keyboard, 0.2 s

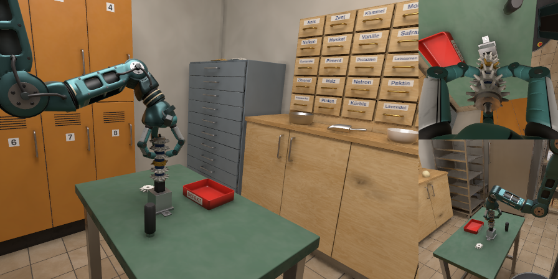R -136 224 711, 0 100 0, -100 1 8, 35, tips 0 -26 138, 22 13 138, -22 13 138. Base. Camera 391, 1 23 97, 100 -4 0

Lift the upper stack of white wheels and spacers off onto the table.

> r14 q1 x15 thumb 0 -4 3 index 5 3 3 middle -5 3 3
